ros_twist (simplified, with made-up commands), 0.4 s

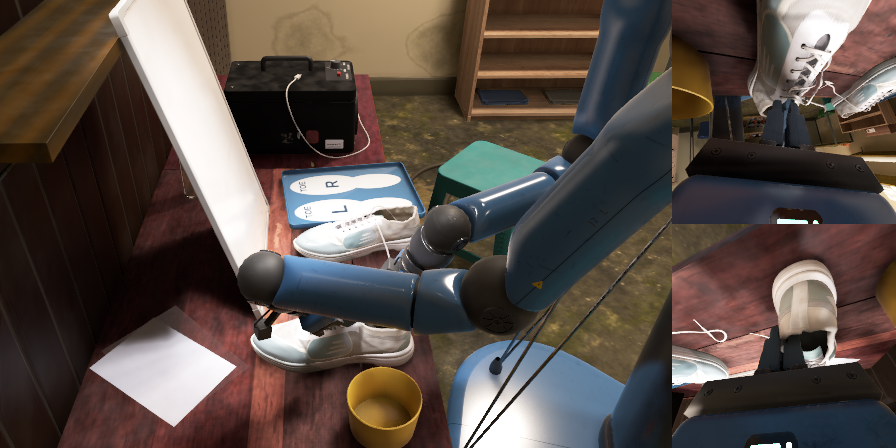R 395 15 58, 42 6 -91, -12 99 1, 8. L 442 78 105, -43 -53 -73, 50 -81 30, 10. Base. Camera 293 772 825, 19 -78 -60, -97 -25 1

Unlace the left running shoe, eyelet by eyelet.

right_twist: {linear: {x: 0.000, y: 0.000, z: 0.000}, angular: {x: 0.00, y: 0.00, z: 0.00}}
right_gripper: {position: 0.000}
left_twist: {linear: {x: 0.005, y: 0.004, z: -0.023}, angular: {x: 0.00, y: 0.00, z: 0.00}}
left_gripper: {position: 0.010}
cmd_vel: {linear: {x: 0.000, y: 0.000}, angular: {z: 0.000}}
